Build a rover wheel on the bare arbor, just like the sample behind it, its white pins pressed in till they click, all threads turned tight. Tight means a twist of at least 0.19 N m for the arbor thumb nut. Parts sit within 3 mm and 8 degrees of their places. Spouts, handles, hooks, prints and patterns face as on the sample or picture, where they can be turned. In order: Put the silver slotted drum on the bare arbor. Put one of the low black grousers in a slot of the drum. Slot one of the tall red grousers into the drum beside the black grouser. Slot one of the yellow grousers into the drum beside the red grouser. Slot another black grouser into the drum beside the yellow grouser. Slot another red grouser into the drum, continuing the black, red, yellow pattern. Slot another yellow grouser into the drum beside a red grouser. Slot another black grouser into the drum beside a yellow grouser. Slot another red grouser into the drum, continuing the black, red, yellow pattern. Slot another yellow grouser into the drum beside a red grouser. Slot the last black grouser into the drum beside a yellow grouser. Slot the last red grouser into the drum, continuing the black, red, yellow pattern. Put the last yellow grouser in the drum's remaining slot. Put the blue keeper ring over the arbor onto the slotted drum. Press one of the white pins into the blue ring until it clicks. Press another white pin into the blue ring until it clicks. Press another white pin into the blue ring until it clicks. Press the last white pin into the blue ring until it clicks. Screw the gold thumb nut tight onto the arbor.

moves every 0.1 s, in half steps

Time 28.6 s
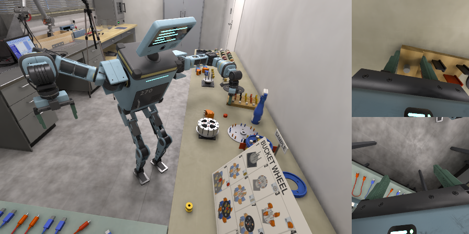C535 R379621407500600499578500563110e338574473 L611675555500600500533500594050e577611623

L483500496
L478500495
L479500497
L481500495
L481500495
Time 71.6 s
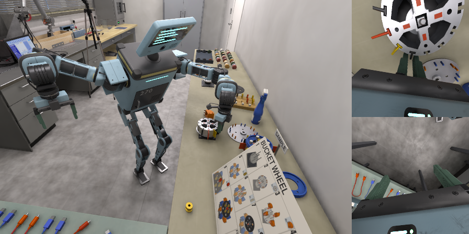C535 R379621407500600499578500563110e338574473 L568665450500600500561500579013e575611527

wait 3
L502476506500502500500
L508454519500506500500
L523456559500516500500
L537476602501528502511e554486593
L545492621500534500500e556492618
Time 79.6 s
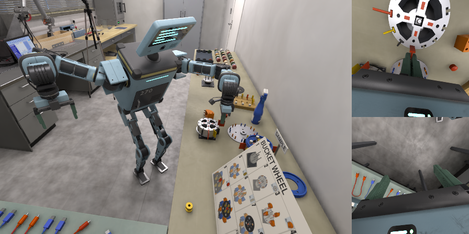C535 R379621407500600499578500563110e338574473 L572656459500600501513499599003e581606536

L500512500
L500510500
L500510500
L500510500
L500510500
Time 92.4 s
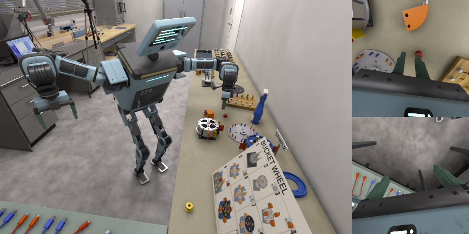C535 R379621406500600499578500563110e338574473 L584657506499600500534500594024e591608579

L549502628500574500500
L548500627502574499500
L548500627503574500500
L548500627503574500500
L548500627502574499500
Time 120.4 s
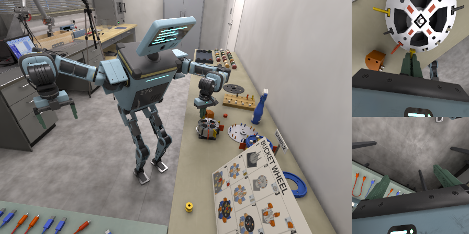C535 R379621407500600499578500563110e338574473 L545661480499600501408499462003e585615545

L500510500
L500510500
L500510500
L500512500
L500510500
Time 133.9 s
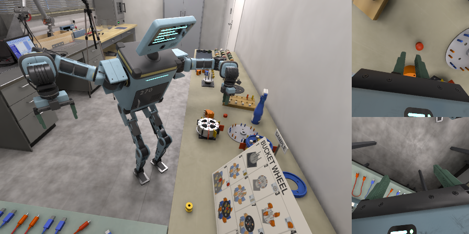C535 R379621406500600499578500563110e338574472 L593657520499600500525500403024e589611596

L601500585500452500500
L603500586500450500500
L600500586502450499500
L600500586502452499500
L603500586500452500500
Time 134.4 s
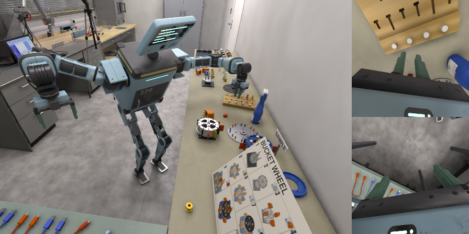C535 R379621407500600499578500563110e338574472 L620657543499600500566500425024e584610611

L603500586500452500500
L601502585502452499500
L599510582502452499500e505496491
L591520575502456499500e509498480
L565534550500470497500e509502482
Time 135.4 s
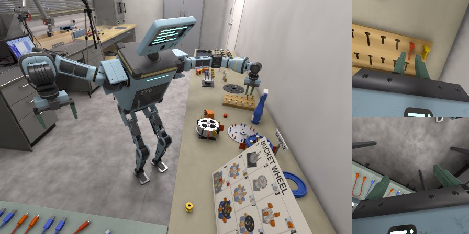C535 R379621406500600499578500563110e338574473 L652665570500600499595500468024e585611608

L500502500
L502512499
L502524499
L500530500
L500526500
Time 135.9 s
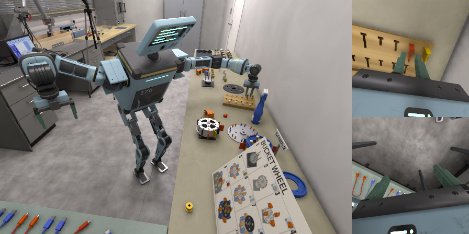C535 R379621406500600499578500563110e338574473 L652669570500600500595500468024e585612608

L500516500
hold
hold
hold
L498500501500500500476
hold
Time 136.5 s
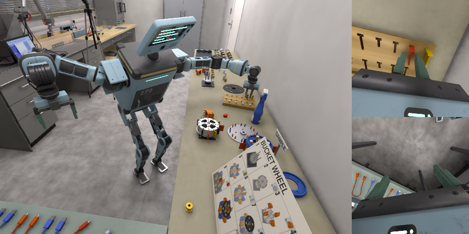C535 R379621406500600499578500563110e338574473 L652671570500600500595500468017e585613608

L500500500
hold
hold
hold
L500472500
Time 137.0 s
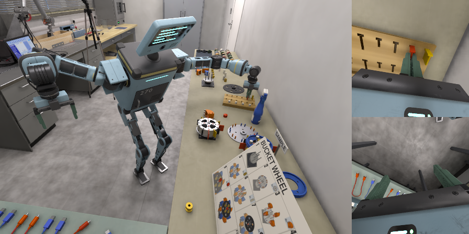C535 R379621407500600499578500563110e338574473 L652671570500600500595500468003e585613608

L497440497
L480412483500506500500
L459404466500514500500
L434430443500522500500
L412466422501528502500
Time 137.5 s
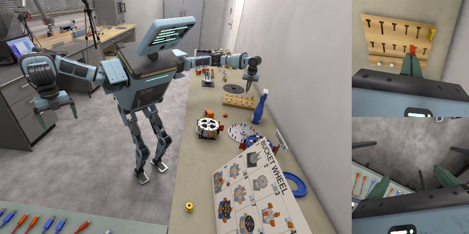C535 R379621407500600499578500563110e338574472 L641651560500600500590499456003e584609610

L402490413501532502500
L399500409500534500500
L399504409498534501500e509498482
L398502408500534503500e513498469
L399502407500534503500e517500458
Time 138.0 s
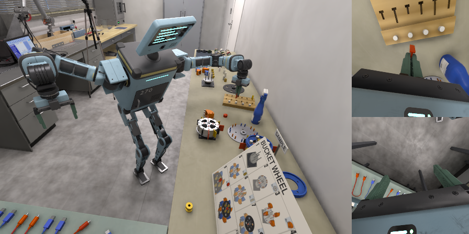C535 R379621407500600499578500563110e338574473 L614650536500600500572500430003e585609607

L399502407498534501500e519502445
L399500409500534500500e518502441
L398502411500534500500e518504428
L399502409498534501500e517502421
L399502409500534503500e514502408
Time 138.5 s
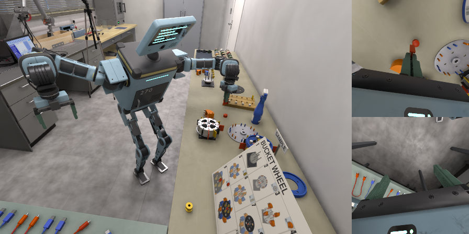C535 R379622407500600499578500563110e338574472 L586651511500600500546500411003e590610589

L400498411501532502500e509502401
L402498410500534500500e502502392
L400502411500534500500e494500389
L399500409498534501500e485498388
L399498409498532501500e475498385
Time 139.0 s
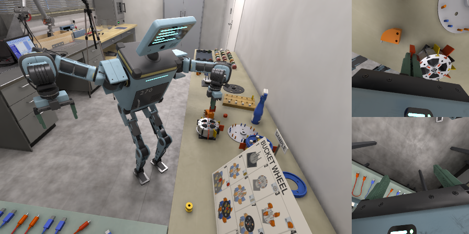C535 R379621406500600499578500563110e338574473 L559650487500600500516500401003e590609559

L400500411500532500500e464500382
L403502414500532500500e455496386
L408504417500532500500
L428508435498524501500
L452514457498516501500
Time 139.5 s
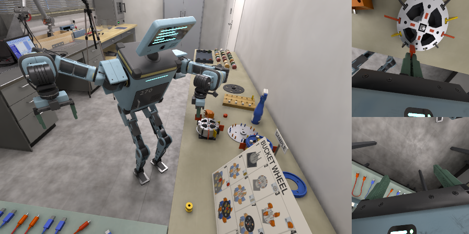C535 R378621406500600499578500563110e338574472 L535651466500600501489501401003e578609531

L477512478497508500500
hold
L501500502500500500500
hold
hold
L501502502
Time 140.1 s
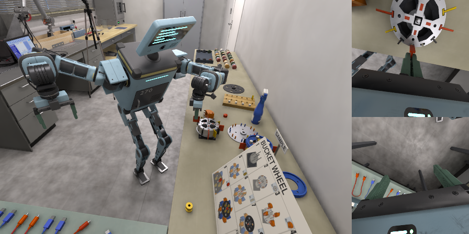C535 R379621406500600499578500563110e338574473 L534652464500600500487500401003e576610528

L501504502
L501508502
L500510500
L500510500
L500510500
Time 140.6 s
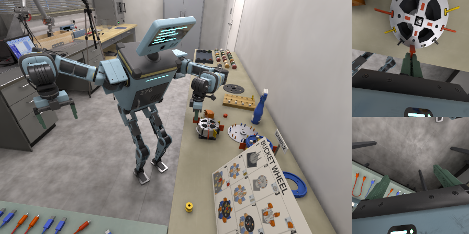C535 R379621406500600499578500563110e338574473 L534655465500600500487500401003e576611528

L500510500
L500510500
L500510500
L500512500
L500512500
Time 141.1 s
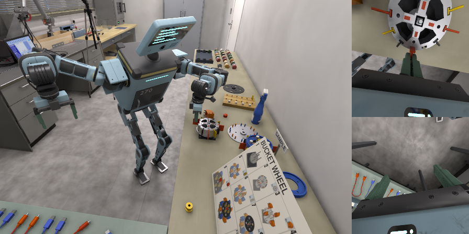C535 R379621406500600499578500563110e338574473 L534658465500600500487500401003e576613528

L500512500
L500510500
L500510500
L500510500
L500512500
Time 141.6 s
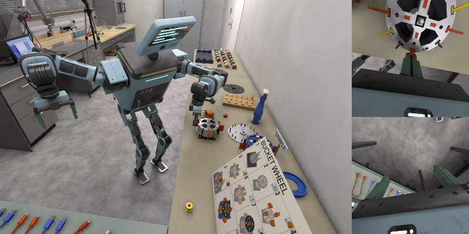C535 R379621406500600499578500563110e338574473 L534661465500600500487500401003e576614528

L500512500
L500510500
L500510500
L500510500
L500512500
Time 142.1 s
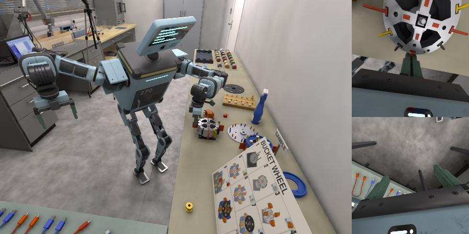C535 R379621406500600499578500563110e338574473 L534664465500600500487500401003e576616529

L502510499
hold
L500502500
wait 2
L500502500500500500510
hold
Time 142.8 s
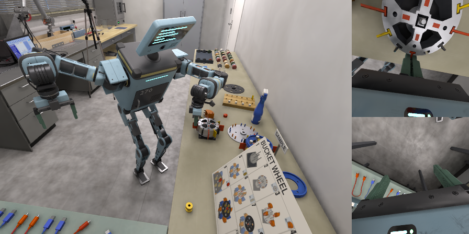C535 R379621407500600499578500563110e338574473 L534665465500600500487500401008e576617529

L500502500
hold
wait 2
L505474503e505482506
L516452513500496500500e511470514
L549456540500484500500e532476549
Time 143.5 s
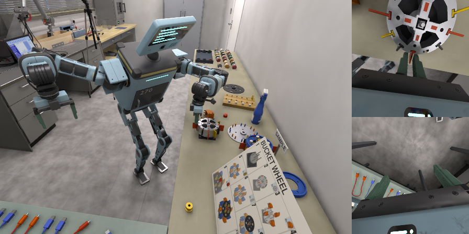C535 R379621406500600499578500563110e338574473 L535660466500600500488500401013e577614530

L584478568500472500511e549490584
L603490581500470500500e551496606
L606498584500468500500e542500611
L603500584501468502500e533500613
L603502584501468502500e524500610
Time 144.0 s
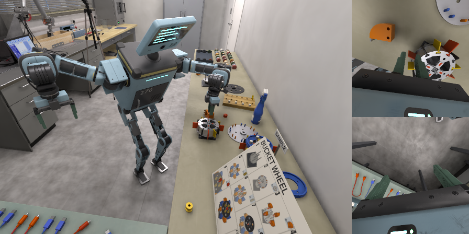C535 R379621407500600499578500563110e338574473 L561657486499600500516500401024e589612558

L604500582500468500500e515500609
L603500584502468499500e507496603
L603500584502468499500
L604500582500468500500
L604500582500468500500
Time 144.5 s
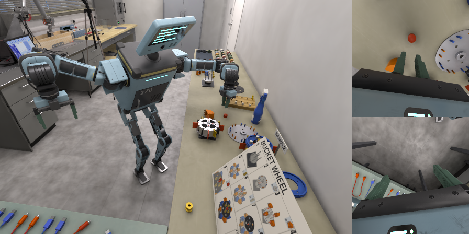C535 R379621406500600499578500563110e338574472 L590657509499600500545500411024e591612586

L604500585502468499500
L604500585502468499500
L603500584500468500500
L603500581500468500500e489488540
L604500582500468500500
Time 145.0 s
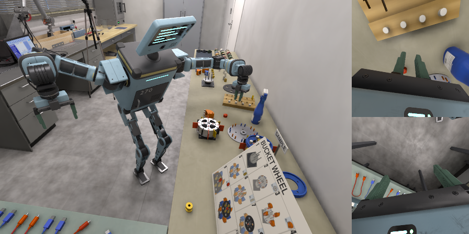C535 R379621407500600499578500563110e338574472 L618657532499600500570501429024e587611602

L604498582499468498500
L603500584502468499500
L602502582502468499500
L602502579500468500500
L594508573500470500500
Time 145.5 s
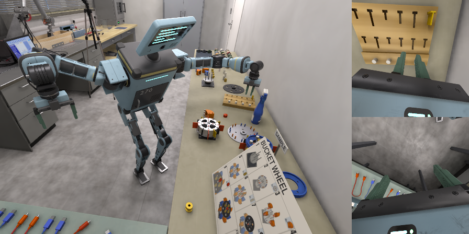C535 R379621407500600499578500563110e338574473 L646657555499600499588501453024e587610603

L583514563502474499500
L565526547500480497500
L540542527500488497500
L519540513
L508520504
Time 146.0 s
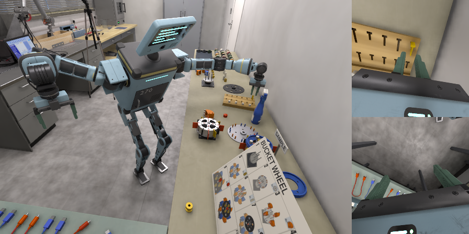C535 R379621406500600499578500563110e338574473 L661664567499600499595501468024e589613594

L502504499
hold
hold
L502512499
L502526499e499504498
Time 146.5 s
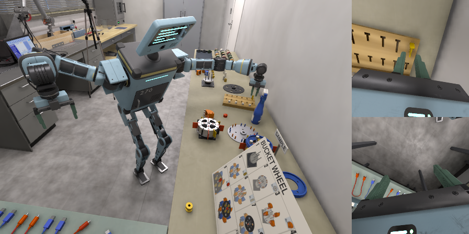C535 R379621407500600499578500563110e338574472 L661666567500600500595500467024e589613594

L499530498e500504500
L499524498e500502503
L500514500e500504500
hold
L500500500
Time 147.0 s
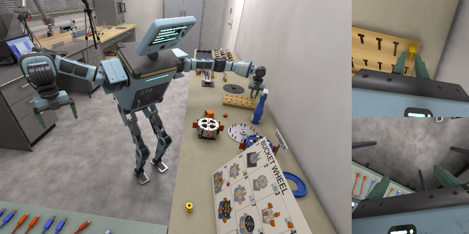C535 R379621406500600499578500563110e338574473 L661671567500600499595500467024e589614594

hold
L500500500500500500476
L500500500
hold
hold
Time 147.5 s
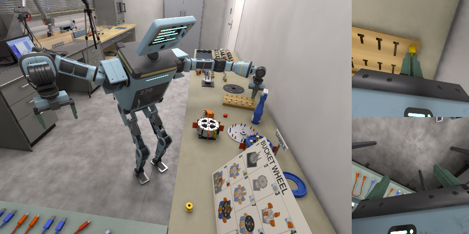C535 R379621407500600499578500563110e338574472 L661671567500600499595500467003e589614594

hold
hold
L500472500
L497440497
L485408489500502500500
L470394476500504500500
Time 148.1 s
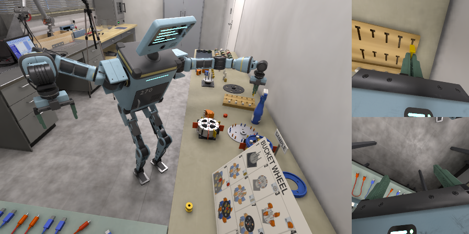C535 R379621406500600499578500563110e338574472 L659656565500600499594500466003e589610595

L447416455500510500500
L427450433501514502500
L411478421501518502500e494498524
L403494414500520500500e496500517
L398502411498520501500e499498506
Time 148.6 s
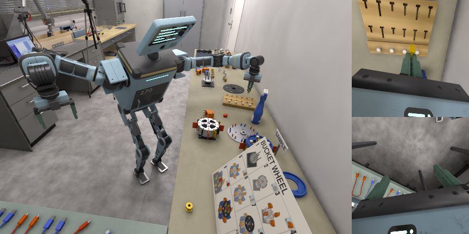C535 R379621407500600499578500563110e338574472 L637646545501600500588499453003e587608602

L398502408500520503500
L398502408500520503500
L397502406498520501500
L398502408498520501500
L399502409500520503500
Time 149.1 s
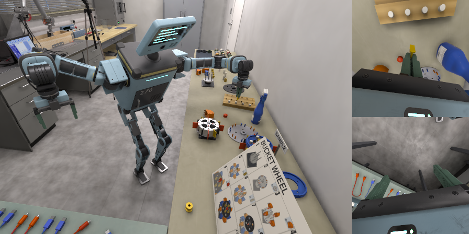C535 R379621407500600499578500563110e338574472 L609646521500600500578500437003e589609595

L399502409500518503500e512496433
L399502409500518500500e510494427
L399500409500520500500e506498417
L398500411498520501500e501498411
L399500409498520501500
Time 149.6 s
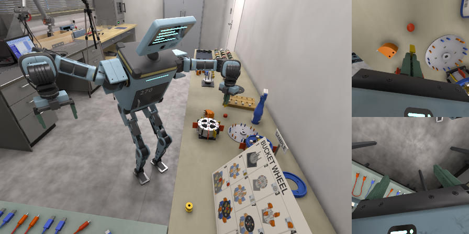C535 R379621407500600499578500563110e338574473 L582646496500600500565500424003e591608574

L400500411500520500500
L400502411500520500500
L400500411498520501500e472494391
L399500412498518501500e465490394
L399498412500518500500e454492390
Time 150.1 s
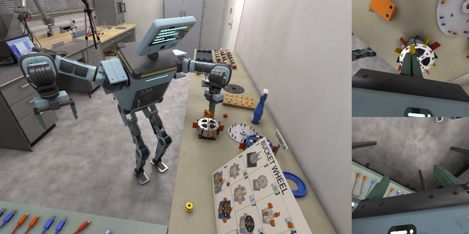C535 R379621406500600499578500563110e338574472 L554647472500600501550500413003e585607544

L402502413500520500500e446496397
L406508414498520501500e438498400
L428522435498514501500e452506433
L455536462500508500500
L480526483
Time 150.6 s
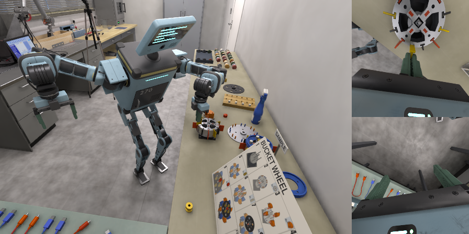C535 R378621406500600499578500563110e338574472 L535652455500600501538501408003e571608522

L496512495
hold
hold
hold
L500502500500502500500
L501504502
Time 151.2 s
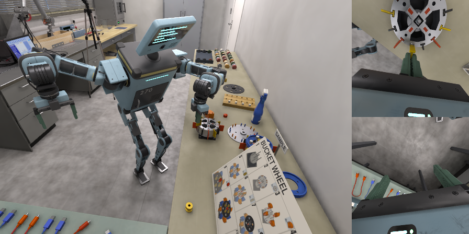C535 R379621406500600499578500563110e338574472 L535653455500600501538501407003e571609522

L501506502500502500500
L500510500
L500512500
L500512500
L500510500
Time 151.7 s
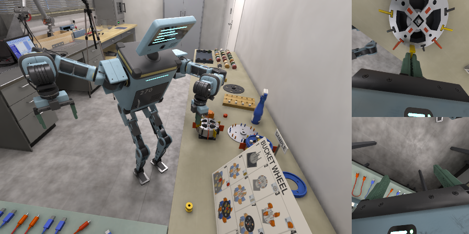C535 R379621406500600499578500563110e338574472 L535655455500600501537501407003e571610522

L500510500
L500510500
L500512500
L500510500
L500510500
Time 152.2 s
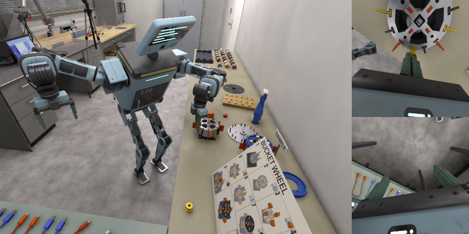C535 R379621406500600499578500563110e338574472 L535658455500600501537501407003e571612522

L500510500
L500512500
L500512500
L500510500
L500510500
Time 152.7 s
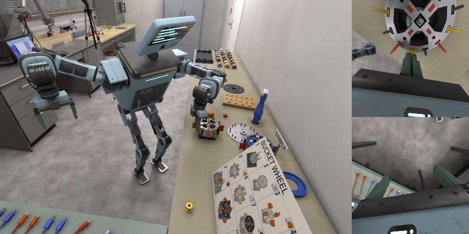C535 R379621406500600499578500563110e338574472 L535661455500600501537501407003e571613522

L500510500
L500510500
L500510500
L500512500
L500512500
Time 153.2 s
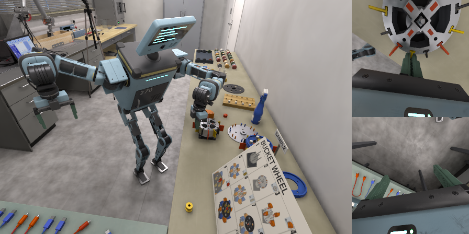C535 R379621406500600499578500563110e338574472 L535664455500600501537501407003e571615522

L500508500
hold
hold
L500504500500500500510
hold
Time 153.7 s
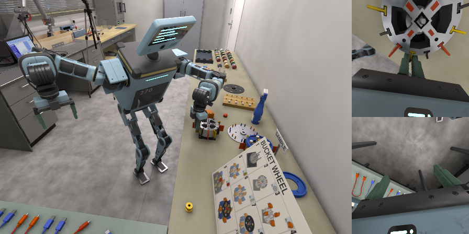C535 R379621407500600499578500563110e338574472 L535665455500600501537501407013e571615522

hold
hold
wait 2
L500476500
L501452502
L512432511
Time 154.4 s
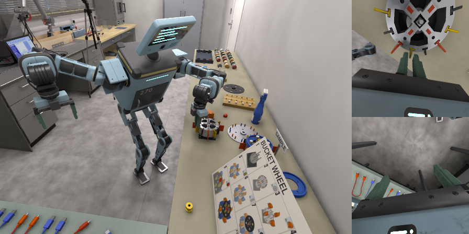C535 R379621406500600499578500563110e338574472 L535658455500600501537501407013e571613522

L529426523e520458525
L557448544e537470548
L579478562e550490573
L589496569e550502583
L583500566e543504584
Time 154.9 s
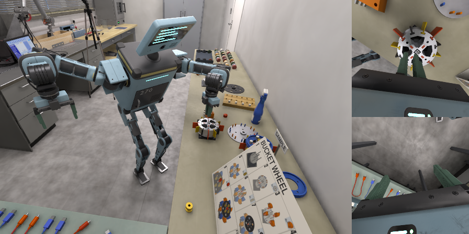C535 R379621407500600499578500563110e338574472 L554649469500600500537500407013e582608537

L565502553
L545500536
L524500516
hold
hold
